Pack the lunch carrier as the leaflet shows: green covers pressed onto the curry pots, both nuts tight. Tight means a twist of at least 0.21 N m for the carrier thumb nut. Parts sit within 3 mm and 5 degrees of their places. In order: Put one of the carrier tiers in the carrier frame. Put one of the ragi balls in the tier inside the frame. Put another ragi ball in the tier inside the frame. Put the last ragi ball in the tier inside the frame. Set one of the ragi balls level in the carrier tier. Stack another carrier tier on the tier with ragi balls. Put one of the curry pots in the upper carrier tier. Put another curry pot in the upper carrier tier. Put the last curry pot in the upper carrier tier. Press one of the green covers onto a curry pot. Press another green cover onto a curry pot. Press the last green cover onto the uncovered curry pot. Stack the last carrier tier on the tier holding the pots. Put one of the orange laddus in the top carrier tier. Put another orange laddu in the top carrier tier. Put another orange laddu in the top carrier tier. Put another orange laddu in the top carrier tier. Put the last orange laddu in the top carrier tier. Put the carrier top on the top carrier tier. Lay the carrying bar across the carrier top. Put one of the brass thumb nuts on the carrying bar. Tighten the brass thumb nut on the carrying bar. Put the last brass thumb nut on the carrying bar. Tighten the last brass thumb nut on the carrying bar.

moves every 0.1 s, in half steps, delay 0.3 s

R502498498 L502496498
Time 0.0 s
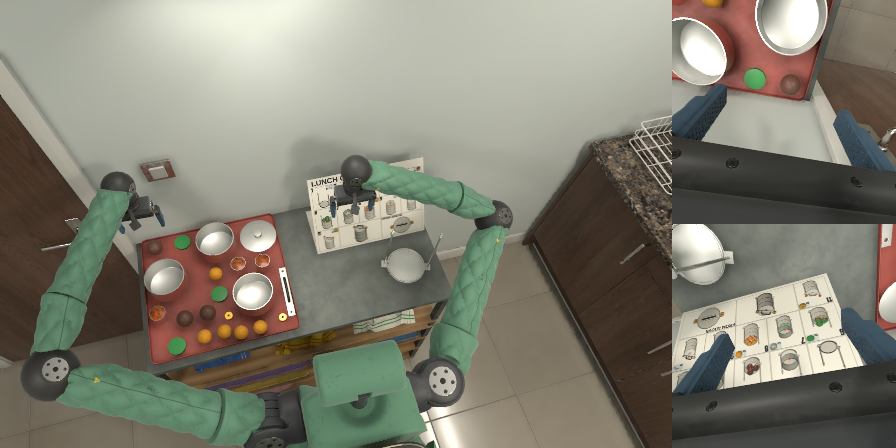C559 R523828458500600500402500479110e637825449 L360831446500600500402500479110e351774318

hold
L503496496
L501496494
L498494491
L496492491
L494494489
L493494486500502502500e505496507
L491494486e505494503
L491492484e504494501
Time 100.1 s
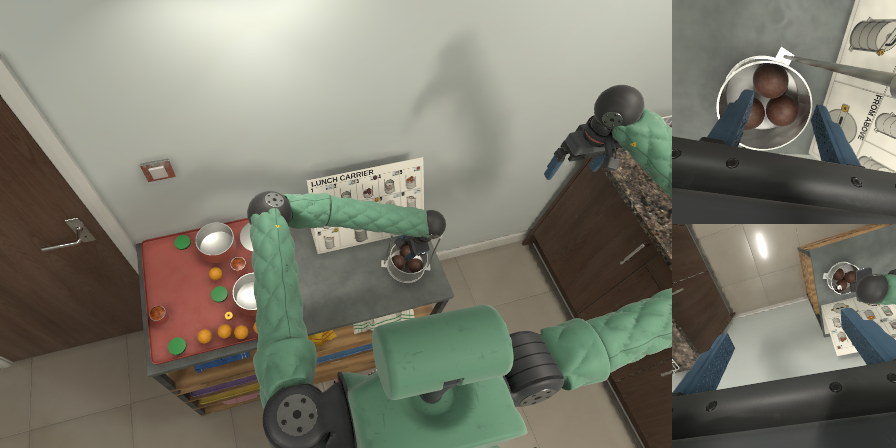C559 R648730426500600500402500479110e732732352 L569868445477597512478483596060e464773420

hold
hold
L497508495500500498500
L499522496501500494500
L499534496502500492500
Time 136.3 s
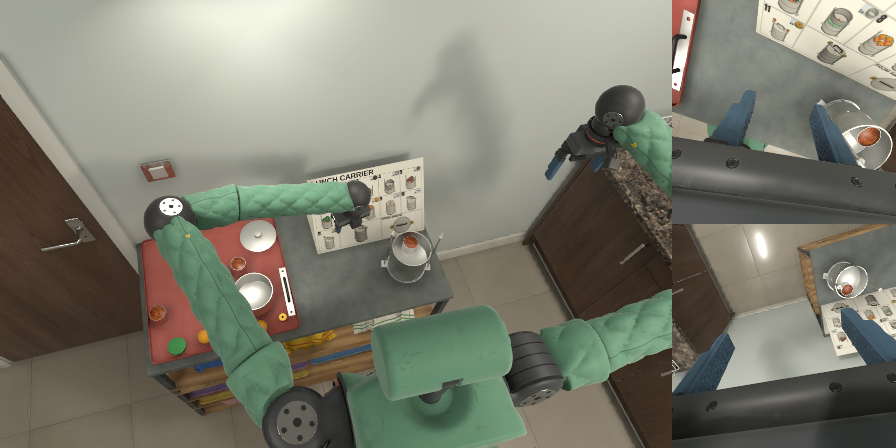C559 R648730426500600500402500479110e732733352 L517837449494599512589499546056e407745397

L384516489500466502500e444508444
L384518489500466500500e443512440
L384518489500466500500e445518438
L382518489500466500500e449512439
L384522487500466500500e456516442
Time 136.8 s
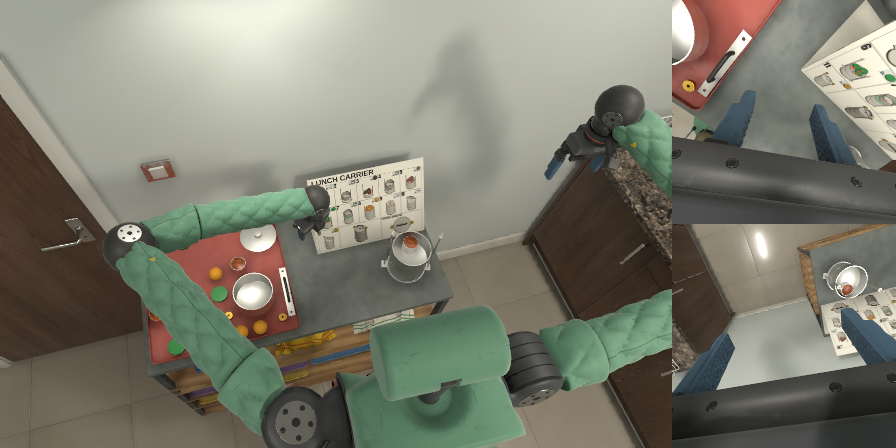C559 R648730426500600500402500479110e732733352 L486841447491599509570500571056e387747380

L384518489500466500500e460514443
L386524490500466500500e462516444
L388528490500466500500e466518446
L396546490500466500500e477524461
L402564491500464500500
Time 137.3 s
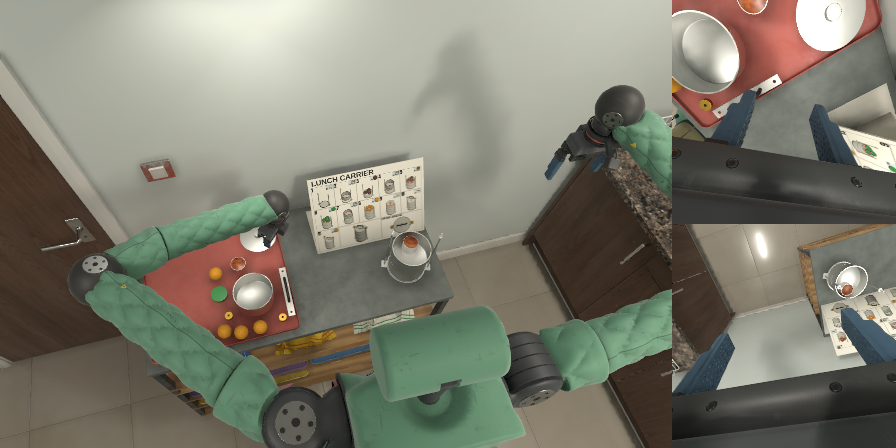C559 R648730426500600500402500479110e732734352 L457847445489599506546500589056e373751362

L422582491500466500500
L440588492500468500500
L462590495500470500500e509542514
L478578496500474500500e512534521
L493556496502482500500
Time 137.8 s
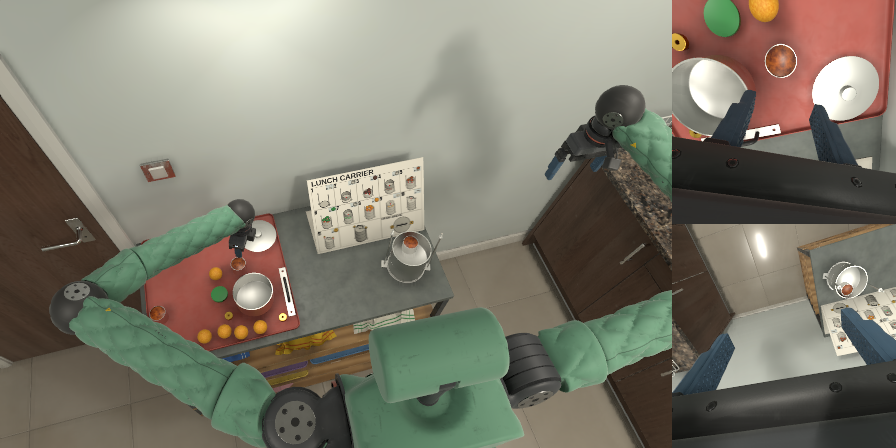C559 R648730426500600500402500479110e732734352 L431860443489599502516500599056e365757349

L495542495502488500500
L496514497
L498504498500498500500
hold
L498498498
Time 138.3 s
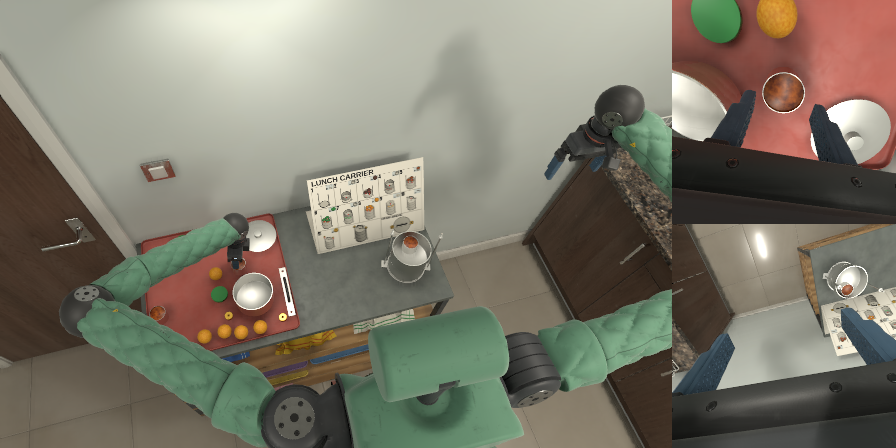C559 R648730426500600500402500479110e732734352 L426878442488599499497500600056e366765351

L498502498500500500510
L498522498
L498544498
L499556496
L500552498e518528524
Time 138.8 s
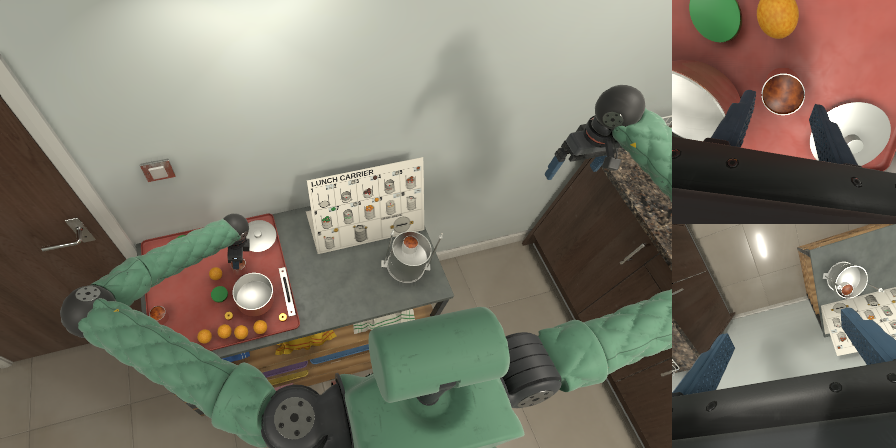C559 R648730426500600500402500479110e732734352 L426880442488599499495500600056e366766351

L498540498e516522522
L498528498e513512519
L498514498e508510512
hold
hold
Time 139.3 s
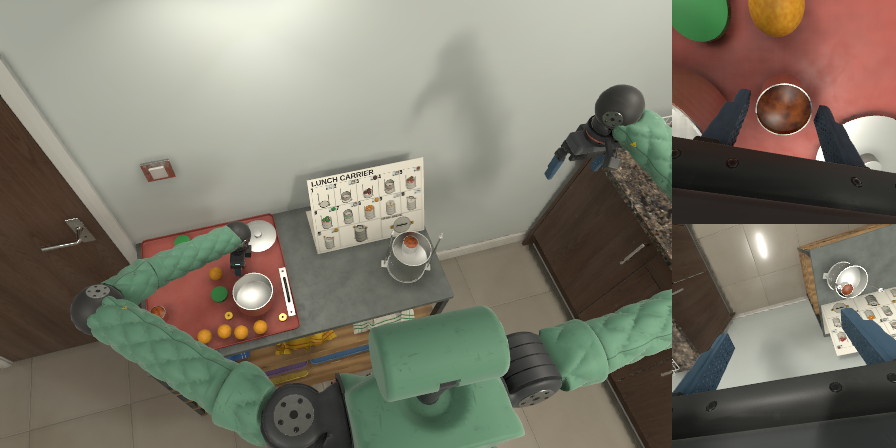C559 R648730426500600500402500479110e732733352 L426892442488599499495500600066e369771354

hold
L498498498500500500483
hold
hold
hold
L498496498
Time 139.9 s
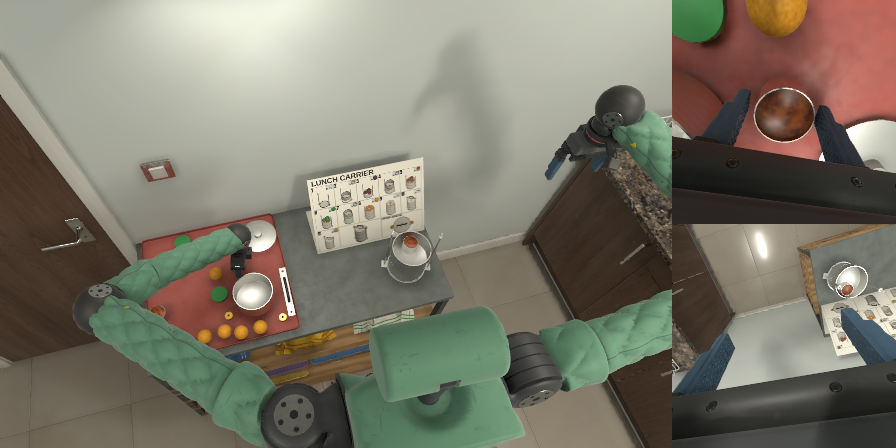C559 R648730426500600500402500479110e732734352 L426894442488599499495500600066e369772355

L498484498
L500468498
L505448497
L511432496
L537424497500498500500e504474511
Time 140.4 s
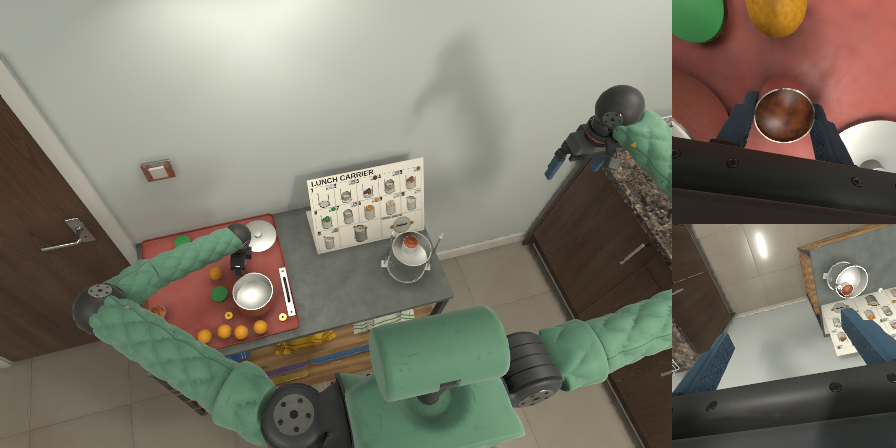C559 R648730426500600500402500479110e732734352 L426893442488599499495500600051e369772355

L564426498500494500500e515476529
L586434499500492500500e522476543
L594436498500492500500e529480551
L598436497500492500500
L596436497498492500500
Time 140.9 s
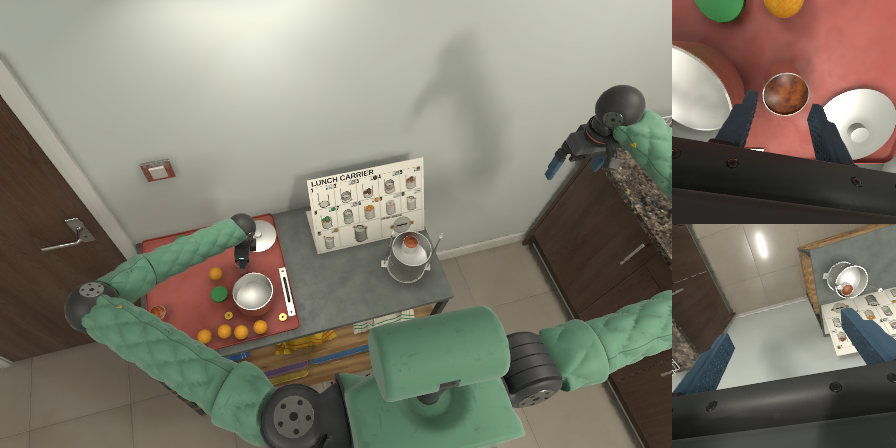C559 R648730426500600500402500479110e733734352 L433877442488599499493500600052e368765354

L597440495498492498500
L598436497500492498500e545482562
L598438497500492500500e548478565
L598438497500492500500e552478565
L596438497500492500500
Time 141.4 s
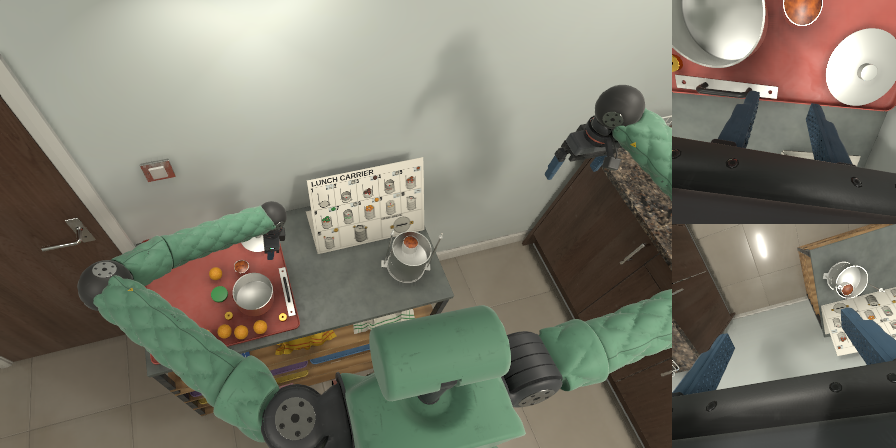C559 R648730426500600500402500479110e732734352 L458862442488599498486500599049e375760365

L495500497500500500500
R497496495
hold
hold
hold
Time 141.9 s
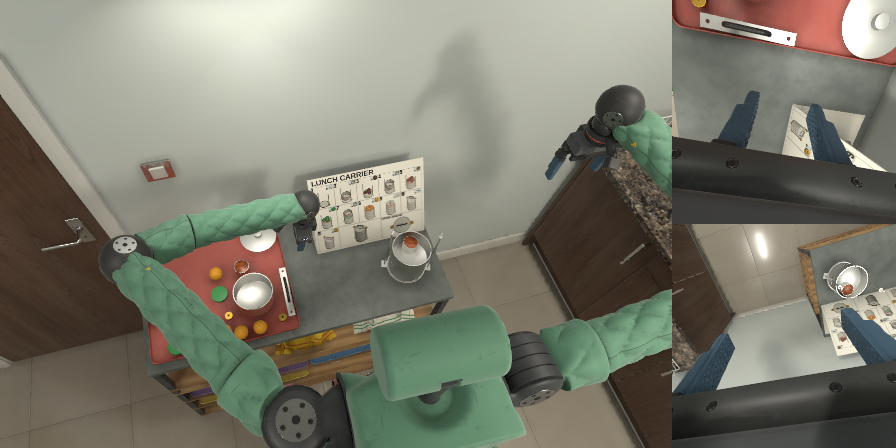C559 R649730426500600500402500479110e732733352 L478850442488599498481500598049e383756376

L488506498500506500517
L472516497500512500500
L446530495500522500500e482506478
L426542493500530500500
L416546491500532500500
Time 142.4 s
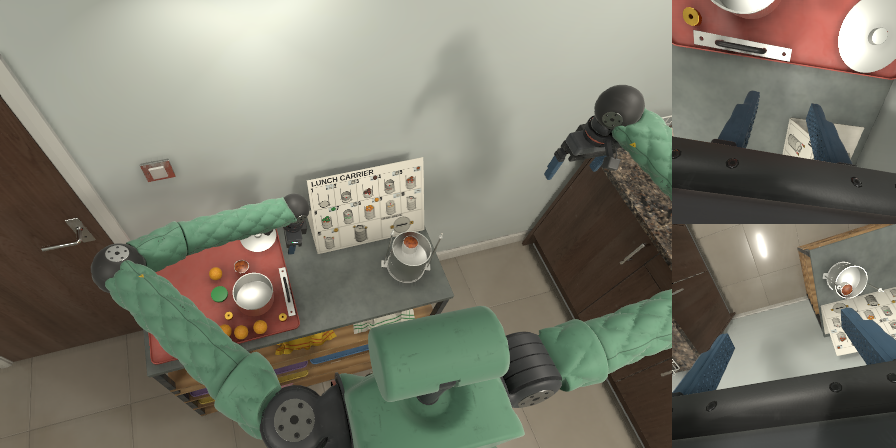C559 R648730426500600500402500479110e732734352 L473853442488599498482500598049e381757373

L416544491502534500500
L416548492502534500500e475512462
L422546493500534500500
L420546494500534500500
L422548495500532500500
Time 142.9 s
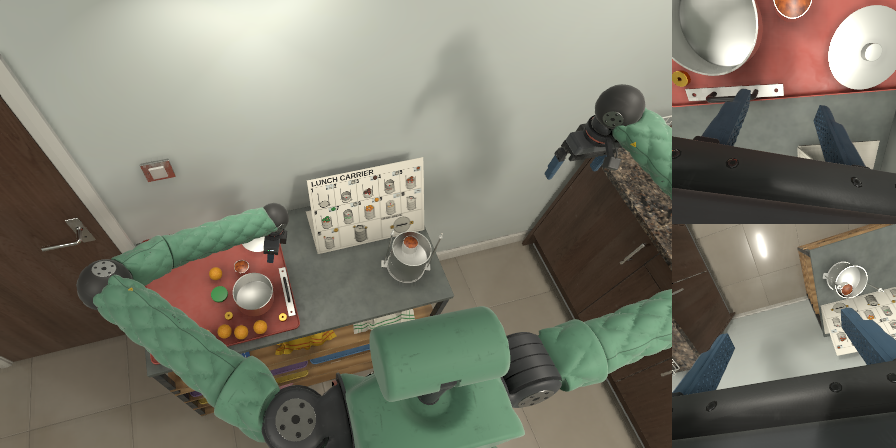C559 R648730426500600500402500479110e732733352 L455864441488599501508500600066e373760363

L428542494502530500500
L442532495502524500500
L458522494500518500500e496506491
L470514496500512500500
L482506497
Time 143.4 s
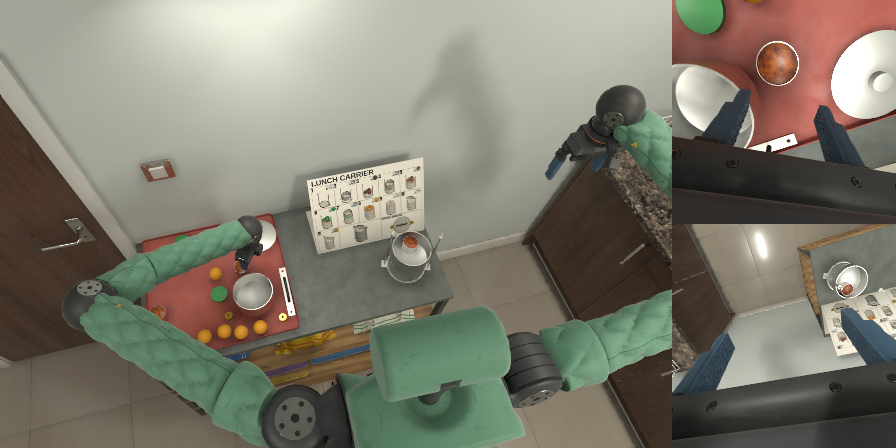C559 R649730426500600500402500479110e732734352 L435876440489599504537500593066e367763352

hold
hold
hold
L500520500
L500544500
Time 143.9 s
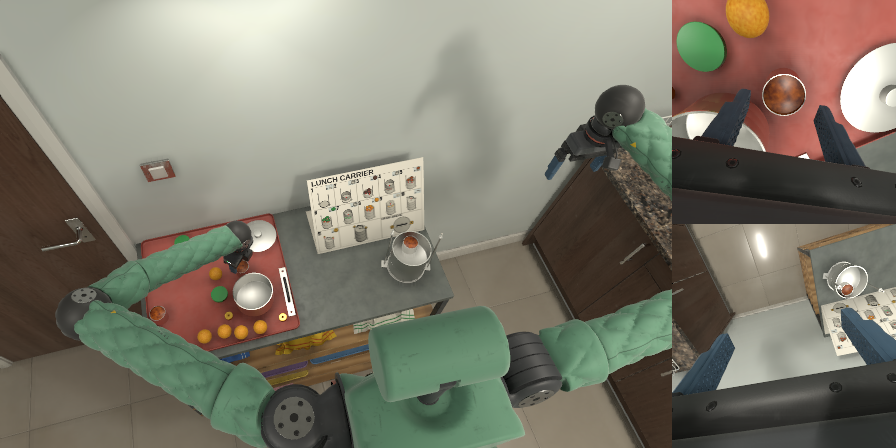C559 R648730426500600500402500479110e732734352 L429880439489599505545500589066e365764349

L500558498e517528528
L498556500e517524528
L498542498
L499526496
L498512498
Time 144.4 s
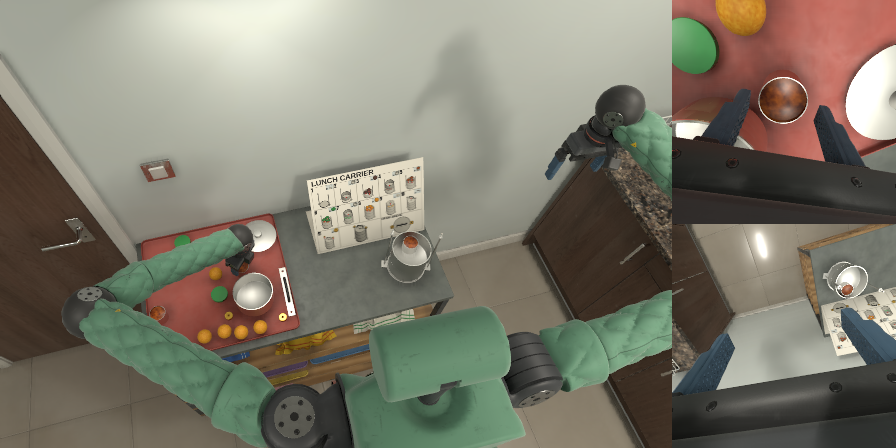C559 R648730426500600500402500479110e732733352 L429887440489599505545500589066e367767351

hold
hold
hold
hold
L498498498
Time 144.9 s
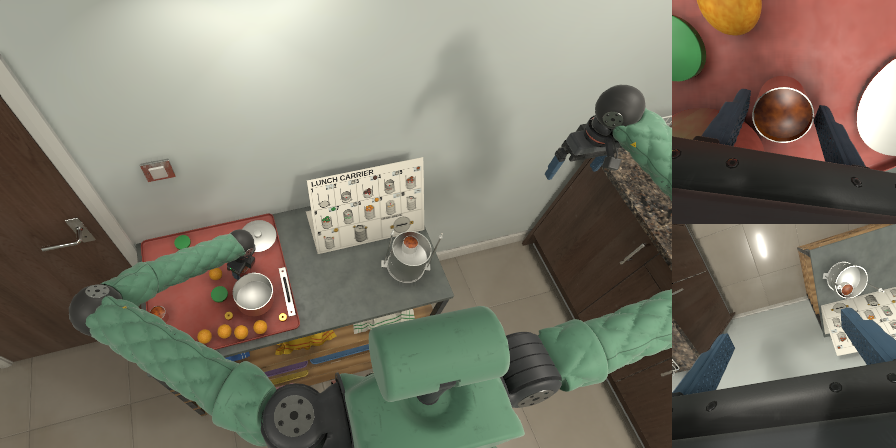C559 R648730426500600500402500479110e732734352 L429894440489599505545500589066e368770354

L496498497
hold
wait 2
L498498498500500500483
hold
hold
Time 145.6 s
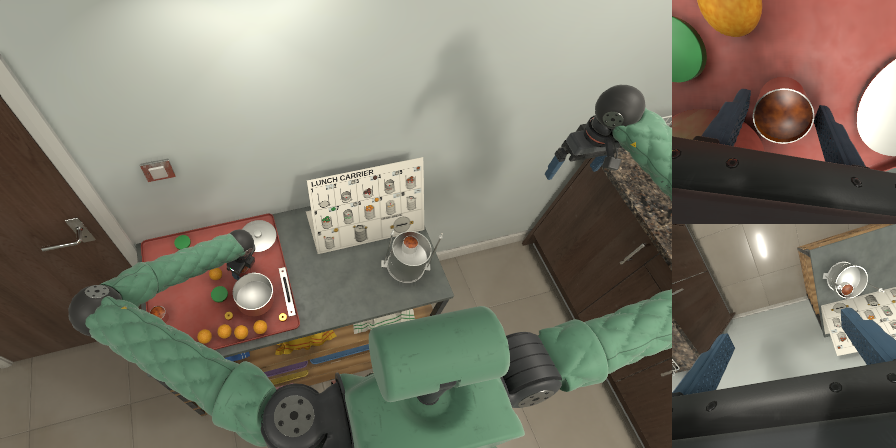C559 R648730426500600500402500479110e732734352 L429894440489599505545500589066e368770353

hold
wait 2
L498490498
L498478498
L500456498
L502436498
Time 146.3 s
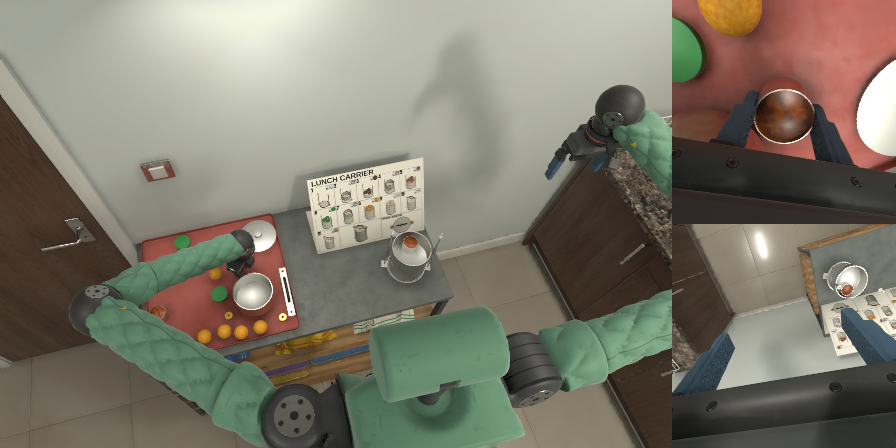C559 R648730426500600500402500479110e732734352 L429894440489599505545500589051e368770353

L511416498500496500500
L523402496500490500500e498458502
L539396498500484500500
L559400500500480500500
L577412501500480500500
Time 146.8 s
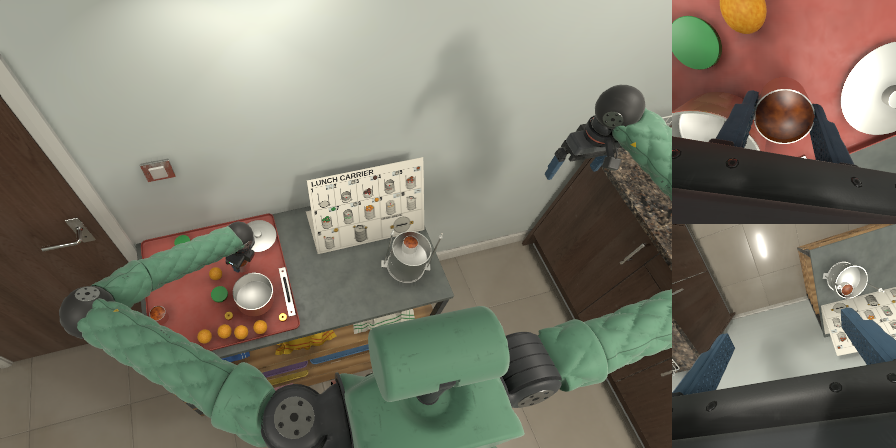C559 R648730426500600500402500479110e732734352 L430882440489599505544500590051e366765350

L592426500500482500500e530476555
L598440499498482500500e538476565
L604444500498480500500e543484570
L602448498500480500500e546488568
L604448498500482500500e551488571
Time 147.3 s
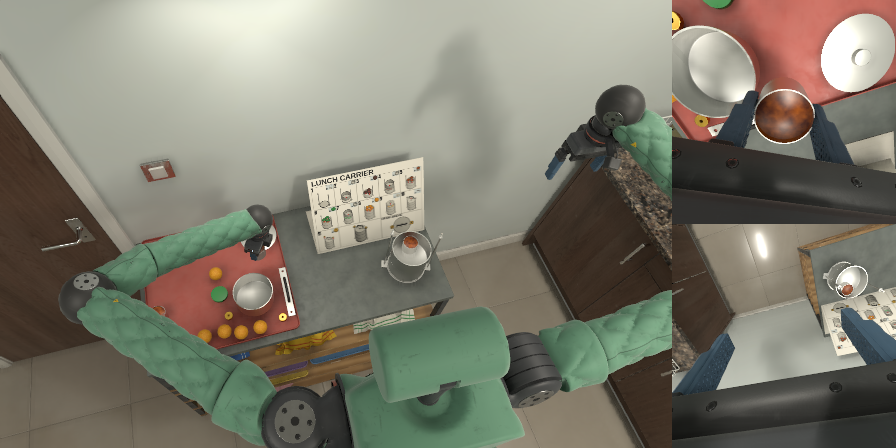C559 R648730426500600500402500479110e732734352 L449858440488599504528500596051e369756356

L606446499500482498500e559482575
L604448498500482498500
L604452498500482500500
L604454498500482500500
L608454501500480500500e575488574
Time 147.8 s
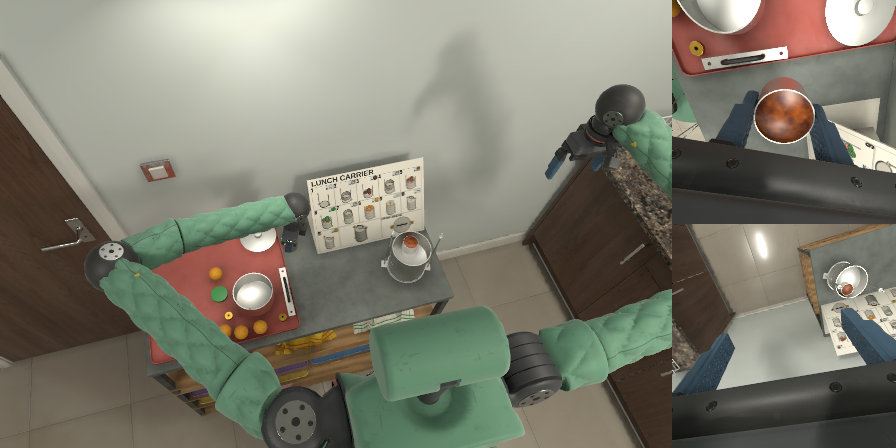C559 R648730426500600500402500479110e732733352 L473846440488599501513500599051e380751372

L608456499500480498500e578486570
L608460499500482498500e584486570
L611462497500482500500
L613464498500482500500
L615470498500480498500e595498564
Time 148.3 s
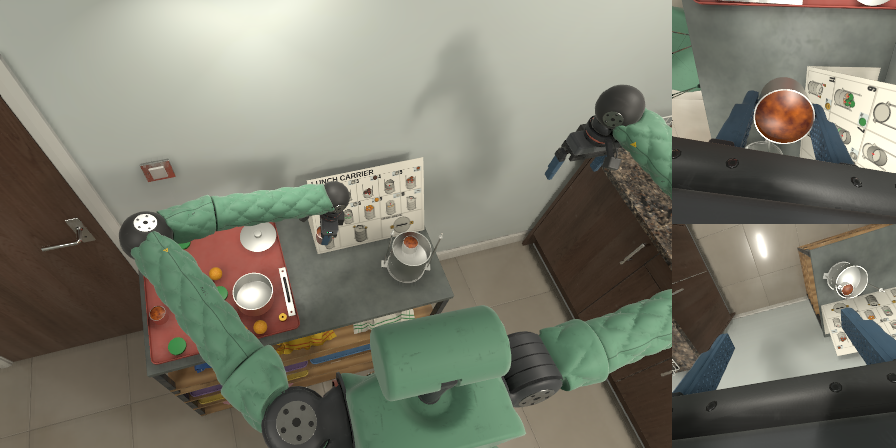C559 R648730426500600500402500479110e732733352 L501835441488599500496500600051e397747389

L611474497500480498500e597498558
L613478498500482500500e603502557
L613482498500482500500e606506554
L612484500500482500500e608508550
L613494498500482498500e608510544
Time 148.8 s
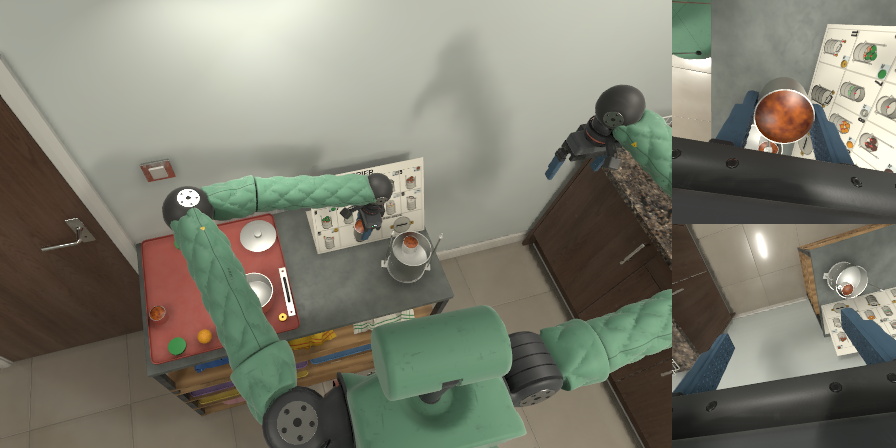C559 R648730426500600500402500479110e732733352 L533827441488599497477500597051e419744405

L602504498500482498500
L586526497500486498500
L564550498500490500500
L535580499502494500500
L515598497e538562512
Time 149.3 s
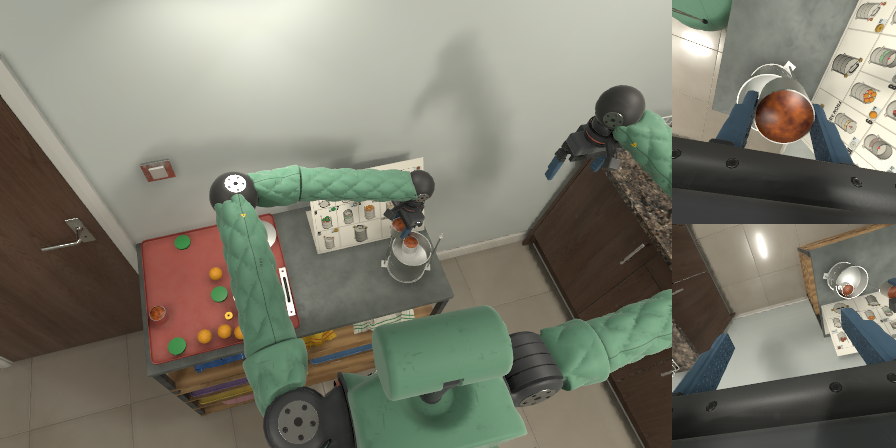C559 R649730426500600500402500479110e732733352 L562826442489599495461500592051e444745416

Re499500506 L503600496e527562507
L499588496500500498500e524558505
L498568498
L498550498
L498524498
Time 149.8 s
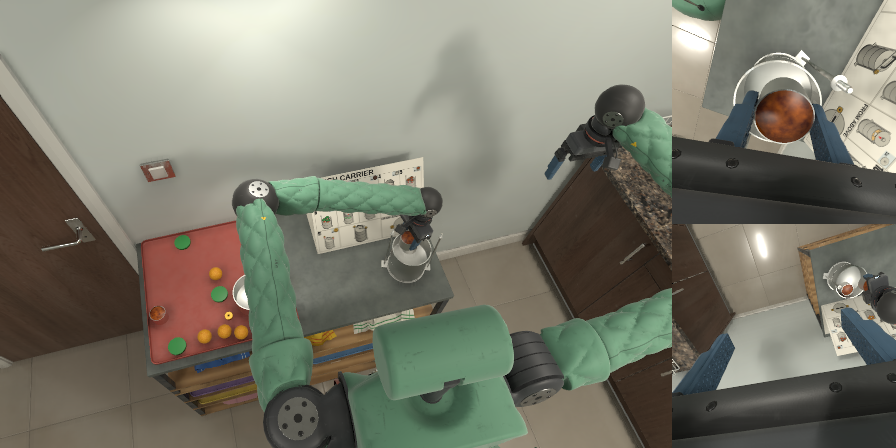C559 R648730426500600500402500479110e732732352 L569848442489599495458500591051e455757420

L499510496
hold
L498496498
hold
hold
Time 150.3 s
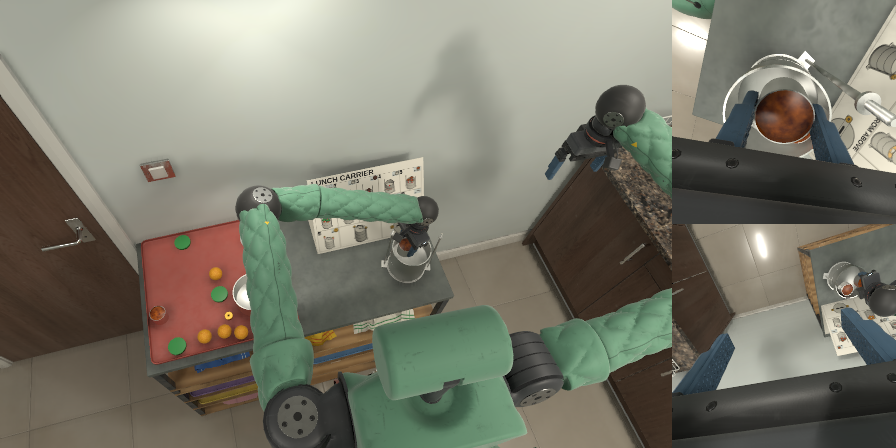C559 R648730426500600500402500479110e732733352 L569858442489599495458500591051e457764420

L498520498
L498544498
L497562495e520542500
L495564497e522540500
L497552495
L495540495
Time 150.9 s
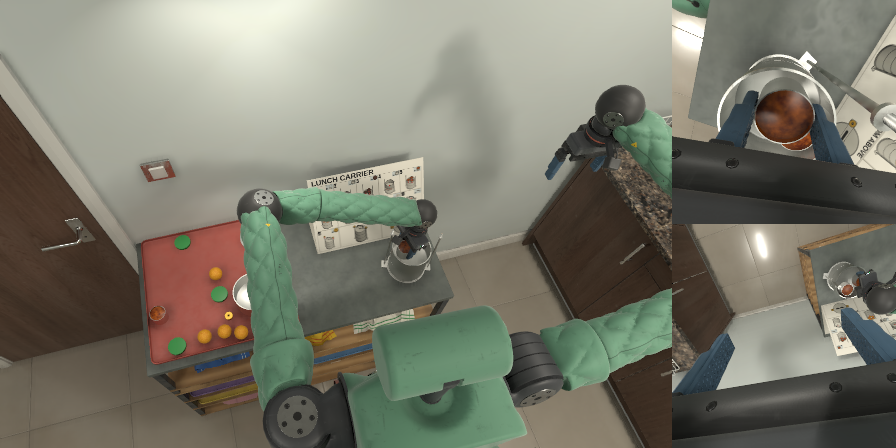C559 R648730426500600500402500479110e732733352 L569863442489599495458500591051e457768420

L496522497
L496512497
L499504496
hold
L498498498
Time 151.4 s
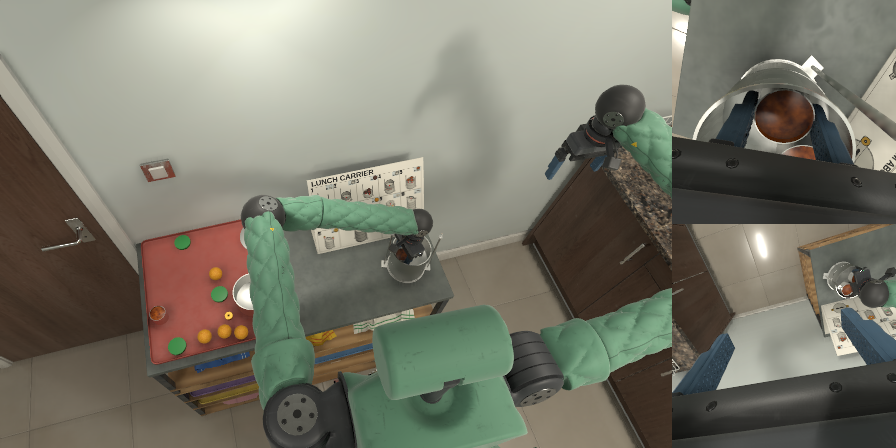C559 R648730426500600500402500479110e732733352 L569876442489599495458500591051e459774419

hold
L498498498500500500504
hold
hold
L498498498
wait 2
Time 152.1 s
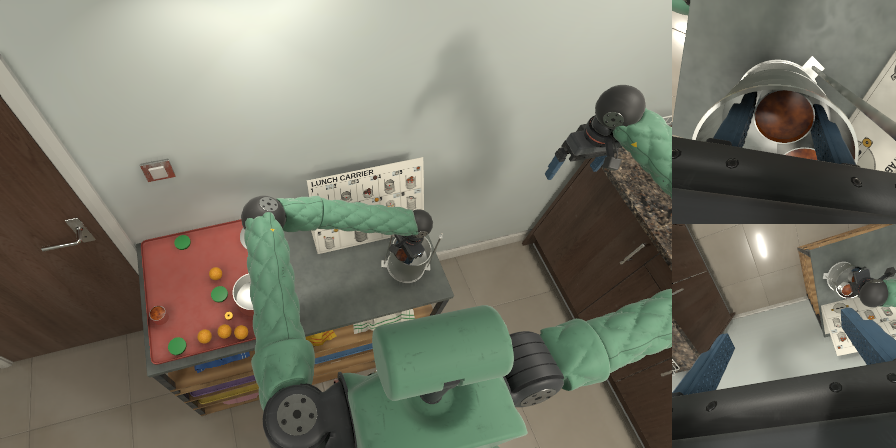C559 R648730426500600500402500479110e732733352 L569876441489599495458500591055e459775419

L498488498
L498476498
L498456498
L498438498
L498410498e495454503
L498392498e495444503
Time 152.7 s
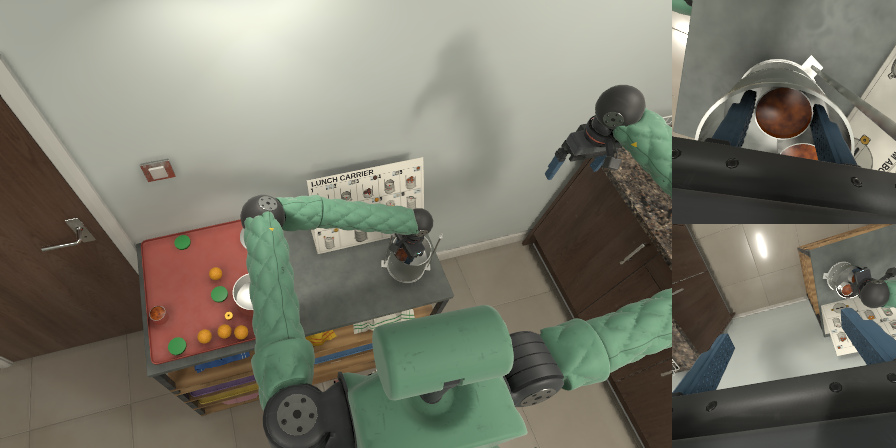C559 R648730426500600500402500479110e732733352 L569874441489599495458500591055e459774419

L498378498e495434503
L497382495e497438504
L493394495e494450501
L486410497e489458496
L469442492500496500500e477472493
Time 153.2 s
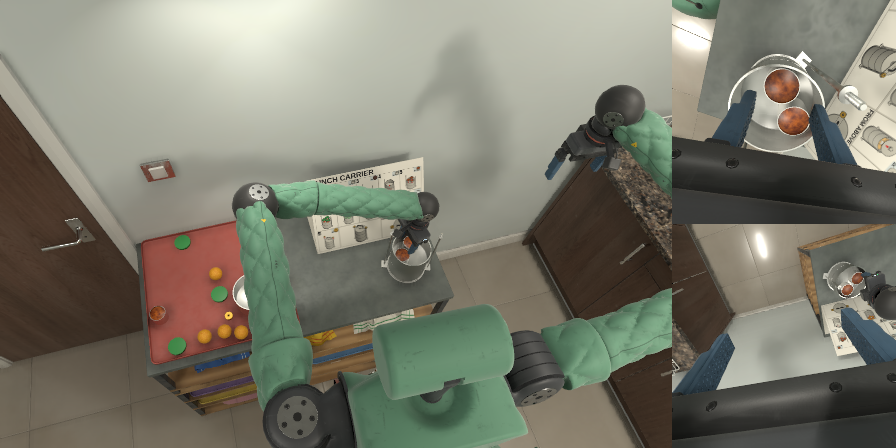C559 R648730426500600500402500479110e732733352 L569849441489599495458500591055e455761419

L448474486500490500500e460490488
L418488482500482500500e433496480
L395504475500478500500e410504470
L383506473500474500500e402504462
L385512471498474500500e406512459
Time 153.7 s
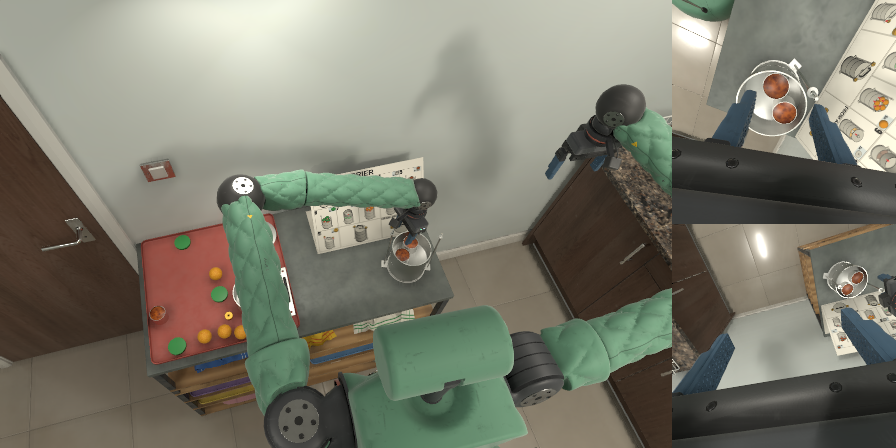C559 R648730426500600500402500479110e732732352 L561833440490599495454500589055e447749417

L385508473498474500500e403510452
L385512473500474500500e406510449
L387516473500474500500e411510446
L387512475500474500500
L387520472500474500500
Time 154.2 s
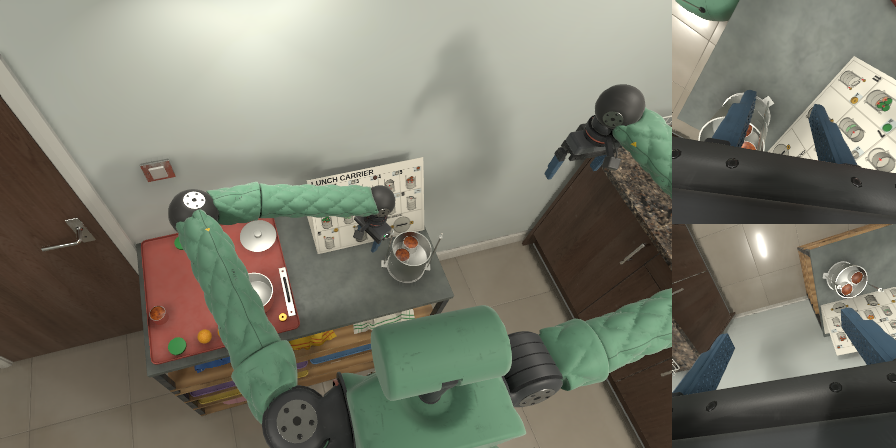C559 R648730426500600500402500479110e732733352 L535835434492599493437500578055e421749406

L385516473500474502500
L383516473500474502500e417508426
L385518473500474500500e423510424
L389518474500476500500e428508422
L389518474500476500500e432512419
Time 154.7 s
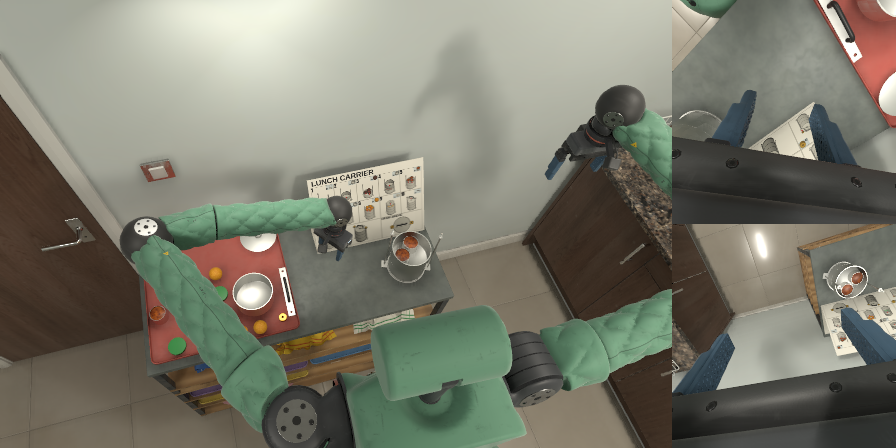C559 R648730426500600500402500479110e732733352 L503841427493599491419500559055e395752388

L385518473500474500500e434508413
L385522473500474500500
L387518475500474500500
L385520473500474500500
L389518474500474500500e454508413
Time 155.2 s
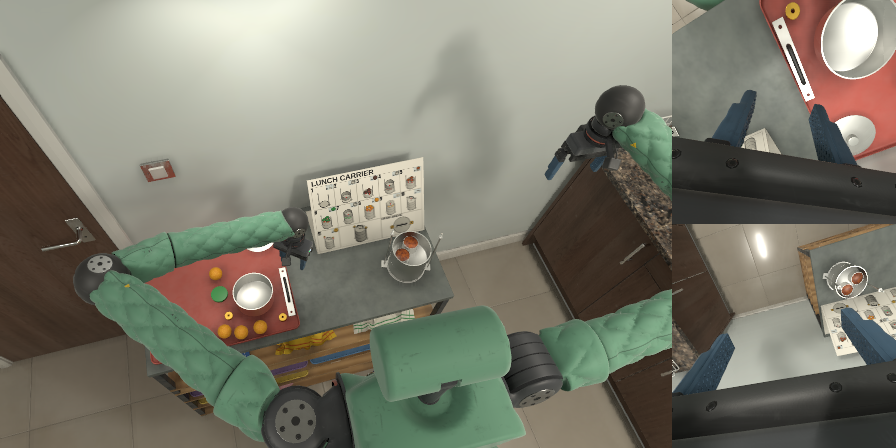C559 R648730426500600500402500479110e732734352 L474846421496599490408501540055e375753365

L385520473500474502500e460506415
L385520473500474502500e464508413
L387518473502474500500e468506414
L385518475502474500500
L387520473500474500500
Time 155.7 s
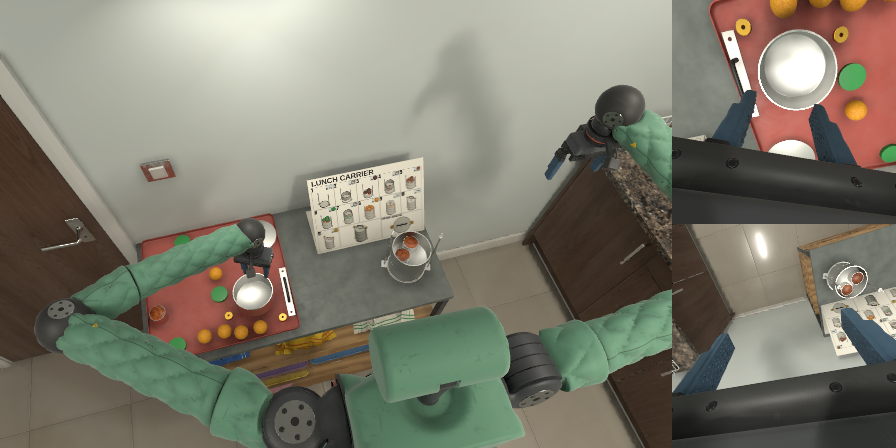C559 R648730426500600500402500479110e732734352 L445852415498599489402500517055e361756340

L387520473500474500500
L385520473500474502500
L385520475500474502500e488504436
L387520475500474500500e491498443
L385520475502474500500
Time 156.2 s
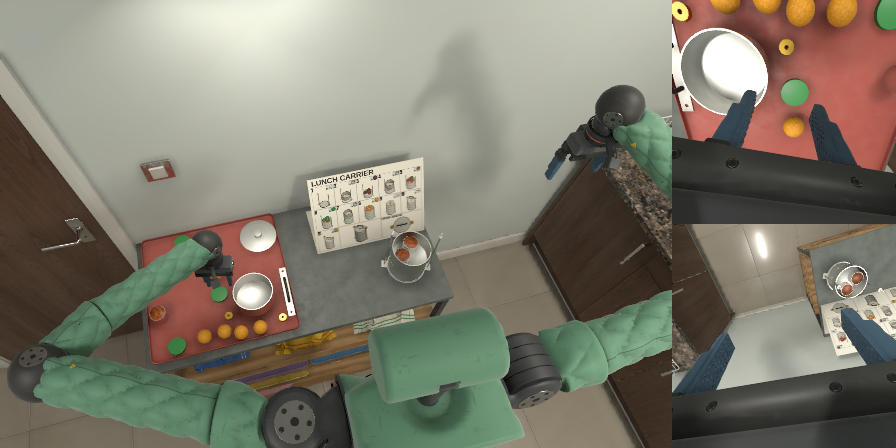C559 R648730426500600500402500479110e732734352 L416857409501599490400501494055e353758315

L391518474502476500500
L389518474500474502500
L389520476500474502500
L396528477500476500500
L407540477502476500500e500504492
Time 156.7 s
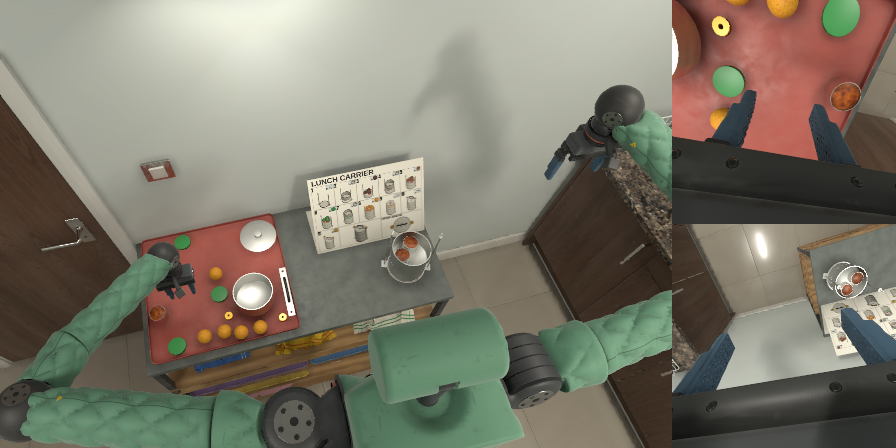C559 R648730426500600500402500479110e732734352 L390862403503599490404501474055e351759297

L430550484502478502500
L459554490502484502500
L485548495500488502500
L495536497500490500500
L500516500
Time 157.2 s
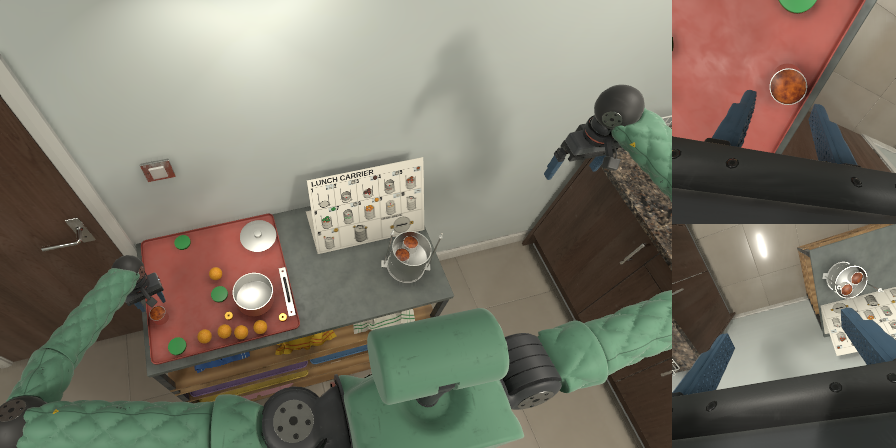C559 R648730426500600500402500479110e732734352 L363873398505599491412500452055e350760290

hold
hold
L502496498
hold
hold
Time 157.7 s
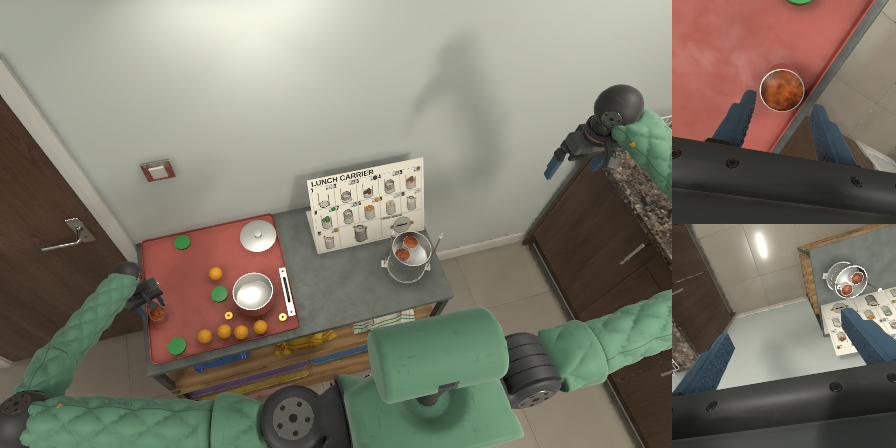C559 R648730426500600500402500479110e732734352 L362880397506599491415500447055e351762292

L504496499
hold
L504496499
hold
hold
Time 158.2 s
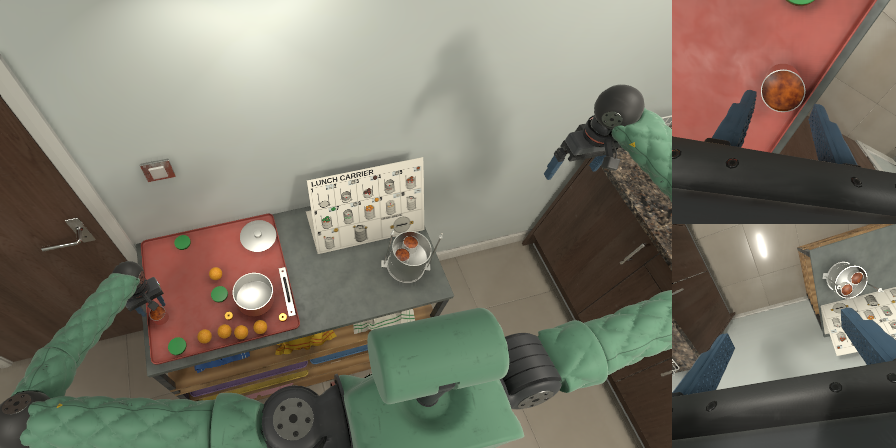C559 R648730426500600500402500479110e732734352 L362880397506599492415500447055e351762292

hold
L502520498500500500510
L503544496
L503556496
L501554496
L502542498e503510535
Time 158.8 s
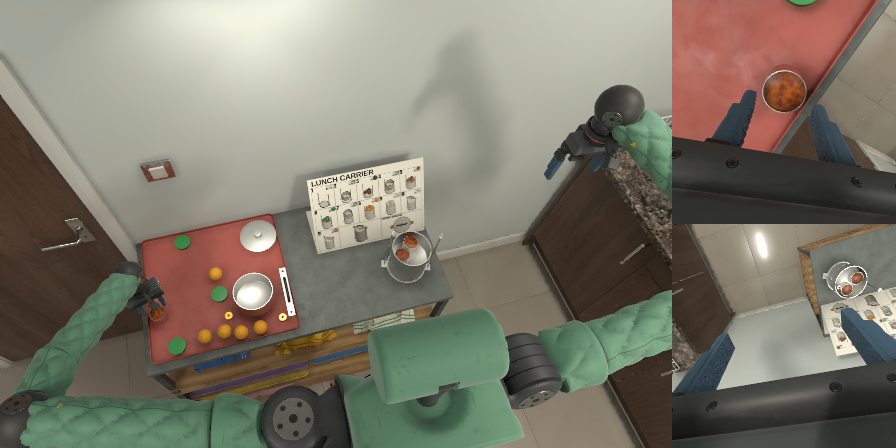C559 R648730426500600500402500479110e732734352 L362880398506599492415500447055e351763293

L501526496
L500510498
hold
hold
hold
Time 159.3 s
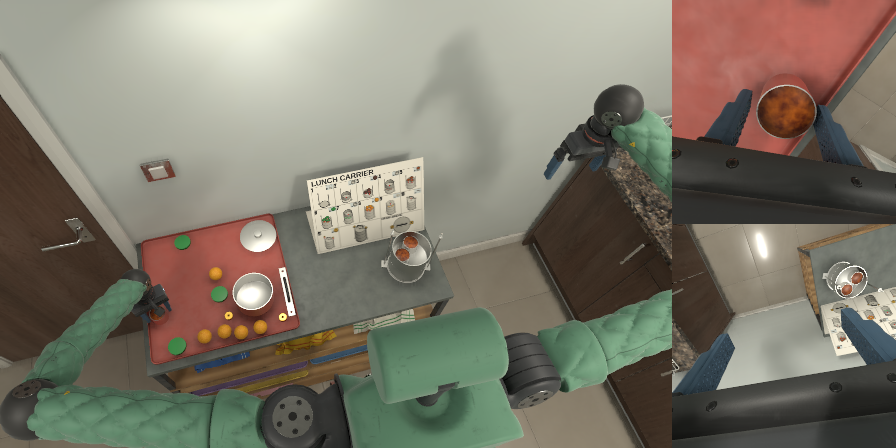C559 R648730426500600500402500479110e732734352 L363894398506599492415500447065e351765299

hold
hold
L500498498500500502484
hold
hold
hold
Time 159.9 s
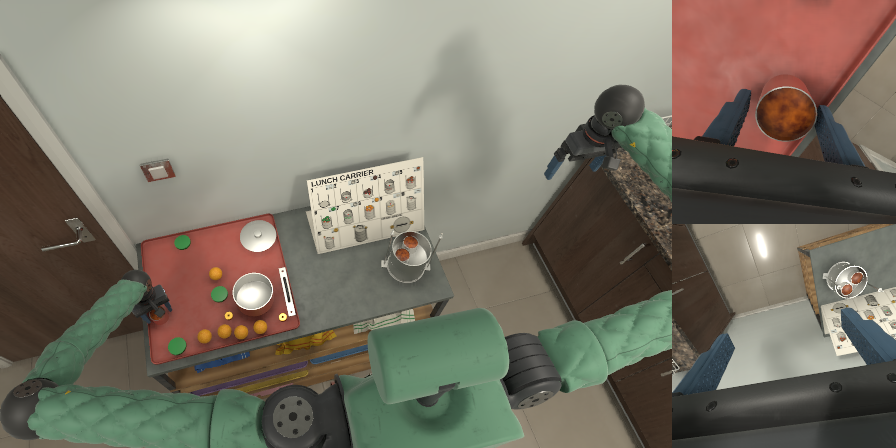C559 R648730426500600500402500479110e732734352 L363894397506599492415500447065e351766299

L500488498
L500474498
L504458499
L508446500
L522438502
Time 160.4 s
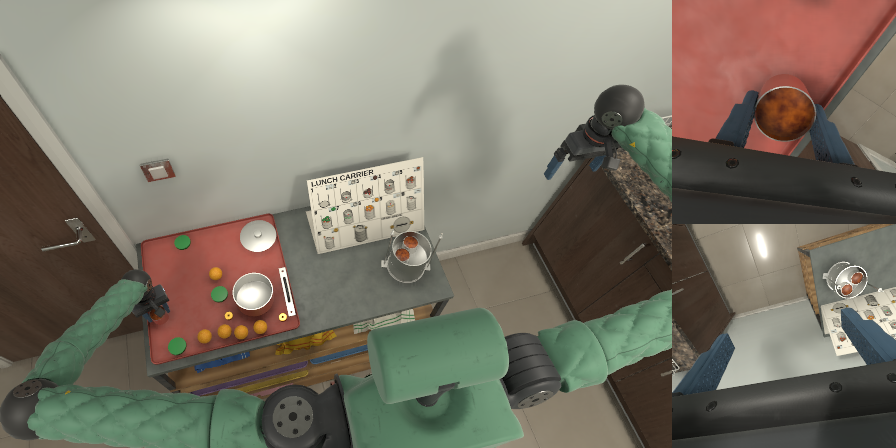C559 R648730426500600500402500479110e732734352 L363893397505599491415500447052e351765299

L546440507500498498500
L571450512500496498500e500488518
L592458518500494500500
L608460521500494500500
L612464520500494500500
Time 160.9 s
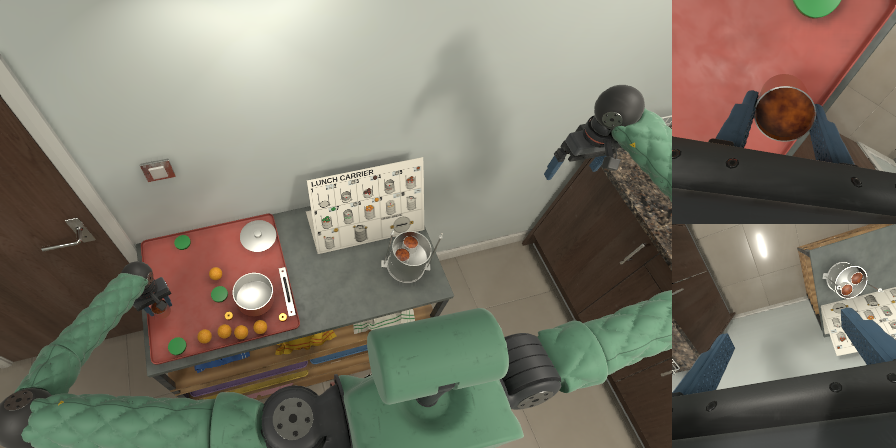C559 R648730426500600500402500479110e732734352 L369881398505599492415500447052e351763294

L614464521500494500500
L616462521500494500500e506496560
L613462518500494500500e509494567
L610462520500494498500e511492569
L612464520500494498500e512496572
